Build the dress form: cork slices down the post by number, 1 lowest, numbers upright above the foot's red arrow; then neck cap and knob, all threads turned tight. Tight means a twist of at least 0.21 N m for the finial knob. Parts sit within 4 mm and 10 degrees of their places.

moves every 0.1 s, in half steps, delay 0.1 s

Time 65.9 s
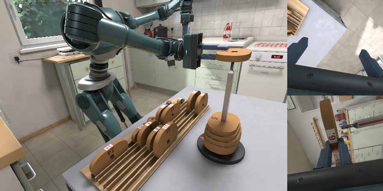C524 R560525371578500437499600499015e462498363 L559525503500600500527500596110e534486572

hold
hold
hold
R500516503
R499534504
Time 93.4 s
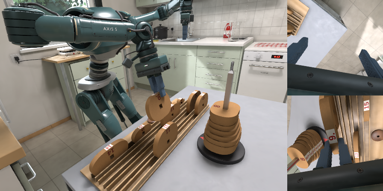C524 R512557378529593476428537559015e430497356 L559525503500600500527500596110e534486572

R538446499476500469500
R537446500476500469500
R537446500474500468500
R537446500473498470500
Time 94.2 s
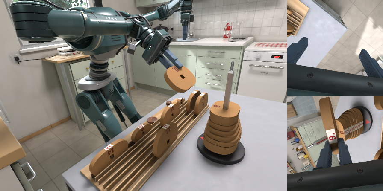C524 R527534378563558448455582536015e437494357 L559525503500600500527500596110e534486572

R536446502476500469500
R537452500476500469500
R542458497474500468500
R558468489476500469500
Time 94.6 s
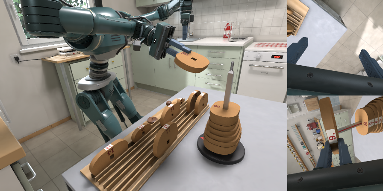C524 R535524378573532440474595520015e443493358 L559525503500600500527500596110e534486572

R576480485474500471500
R588500483478500473500e572506517
R587514481481500476500e572510521
R572518481486498482500
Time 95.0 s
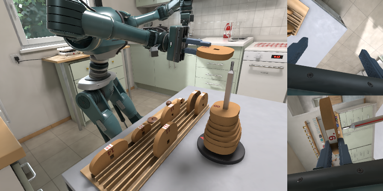C524 R554523374577505437496600503015e457494361 L559526503500600500527500596110e534486572

R550516487490498487500
R525506494495500494500
R508504499
hold
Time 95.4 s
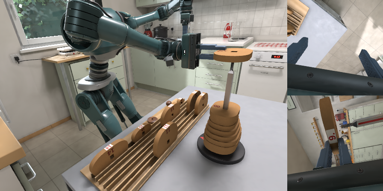C524 R559525372578500437500600499015e463496363 L559525503500600500527500596110e534487572

hold
R500522500
R500544500
R500562500
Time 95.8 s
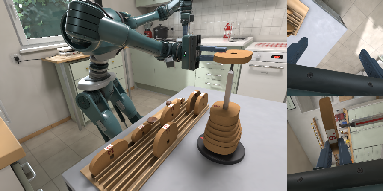C524 R559530373578500437499600500015e464498363 L559525503500600500527500596110e534487572

R500568500e521526508
R500576500e523530512
R500584500e525534514
R500592500
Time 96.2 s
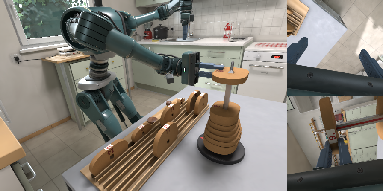C524 R559544373578500437500600499015e468505365 L559525503500600500527500596110e534486572

R500590500
R500572500
R500552500500500500510
R500528500500500500509
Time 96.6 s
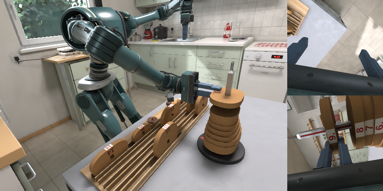C524 R559560373578500437500600499018e472513368 L559525503500600500527500596110e534486572

hold
hold
hold
hold
R482498514e500496500
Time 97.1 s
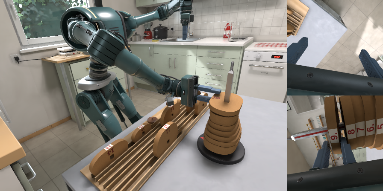C524 R559561373578500437500600499024e472514369 L559525503500600500527500596110e534486572

R468500529502500501500e497498498
R477506538509500512500e501492498
R497514538516500522500
R510514540522500527500
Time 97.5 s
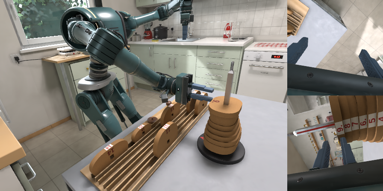C524 R555562379577509437492600505024e472512369 L559525503500600500527500596110e534487572

R513518542526500529500
R513518542526500532500
R513518542526500532500
R515518544526500532500
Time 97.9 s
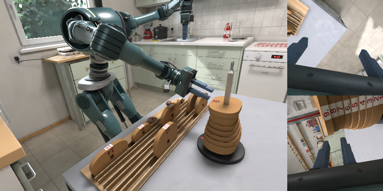C524 R558566388572537441471593523024e475510370 L559525503500600500527500596110e534486572

R512518544526500532500e524480515
R512518544526500532500
R512516544526500532500
R509518544526500532500
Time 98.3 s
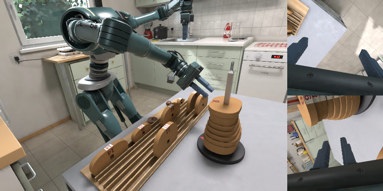C524 R561570397561562451451578539024e480506373 L559525503500600500527500596110e534486572

R509514544524500531500
R509514544524500531500
R509514544526500532500
R508514546526500532500
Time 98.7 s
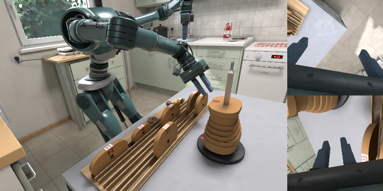C524 R563573408542584466435554553024e485505378 L559525503500600500527500596110e534486572

R510514547526500532500
R510512547526500532500
R508512546526500532500
R507512548524500531500
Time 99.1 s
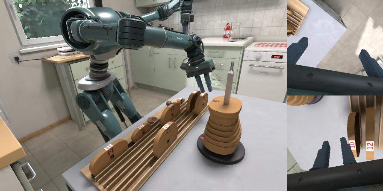C524 R565576417521596483425527561024e491507385 L559525503500600500527500596110e534486572

R506510545526500529500
R506508542522500527500
R505506534519500522500e522508537
R504504525514500515500e520502530
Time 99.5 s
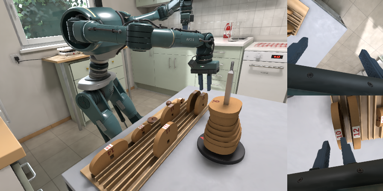C524 R566577425503600498423504563024e497510393 L559525503500600500527500596110e534486572

R504502515508500509500
hold
hold
R500500500500502500500
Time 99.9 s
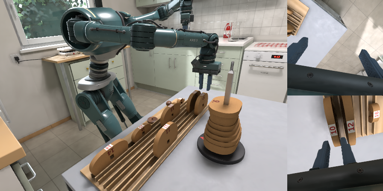C524 R566577427500600500422500563024e499510396 L559525503500600500527500596110e534487572

hold
hold
R502518501
R503536502
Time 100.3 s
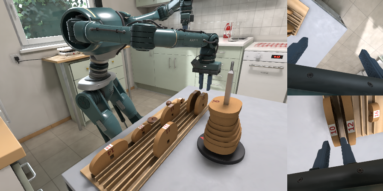C524 R566580427500600500423500564024e499511396 L559525503500600500527500596110e534487572

R502546501
R500540500
R500524500
hold
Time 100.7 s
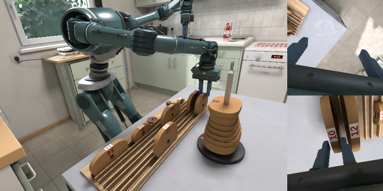C524 R566587427500600500423500564024e499515398 L559525503500600500527500596110e534487572

hold
R500500500500500500476
hold
hold
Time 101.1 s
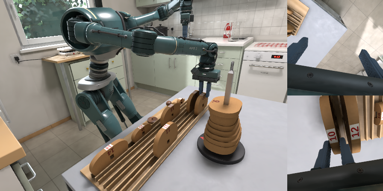C524 R566587427500600500423500564015e499515398 L559525503500600500527500596110e534487572

hold
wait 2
R500478500
R500452500
R500422500
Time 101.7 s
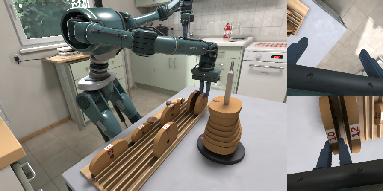C524 R566582427500600500423500564015e499513397 L559525503500600500527500596110e534487572

R499406502e498452489
R498396499e500442490
R498396493498500499500
R496420482490500490500
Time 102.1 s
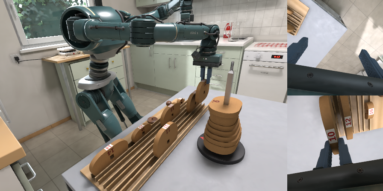C524 R566564427501600500423500564015e498502394 L559525503500600500527500596110e534486572

R493440472481498478500
R489458464478498473500
R490460460476500472500
R491460458474500471500
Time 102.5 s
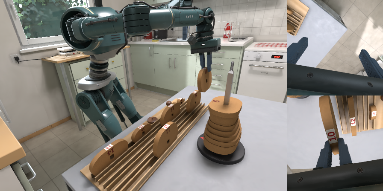C524 R565552421516598488424520562015e492496386 L559525503500600500527500596110e534486572

R491460458474500471500
R490458460477500470500
R490458460477500470500e466474469
R490458460474500471500e468476473
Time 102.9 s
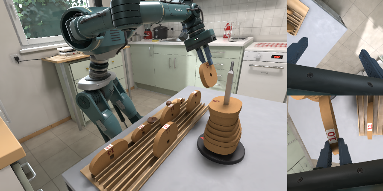C524 R563543412536589471431546556015e485491379 L559525503500600500527500596110e534486572

R489458462474500471500e468478476
R489458462474500471500
R489456462476500469500
R489456462477500470500
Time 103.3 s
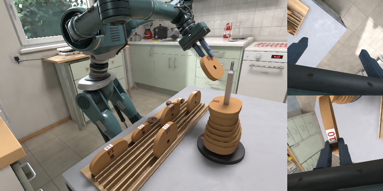C524 R560533403556570455446572544015e479487374 L559525503500600500527500596110e534486572

R489454462476500472500
R489456462474500471500
R489458462476500469500
R489464462476500469500
